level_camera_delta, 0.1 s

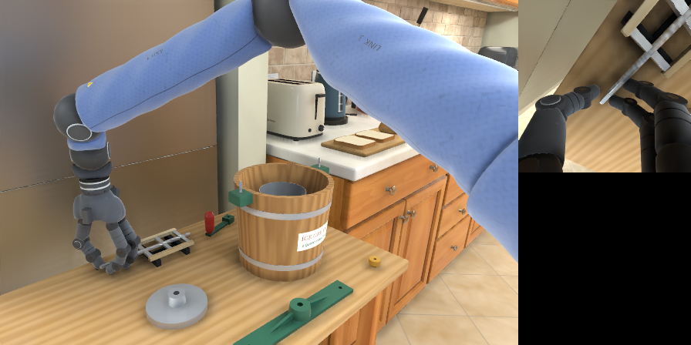R -340 489 739, 1 100 0, 98 -1 -18, 25, tips 0 -19 176, 15 39 178, -15 18 174. Base. Camera 513, 1 34 94, 100 -2 0

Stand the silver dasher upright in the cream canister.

R500500500500500500483t500514497i500500500m500489497 B500500500
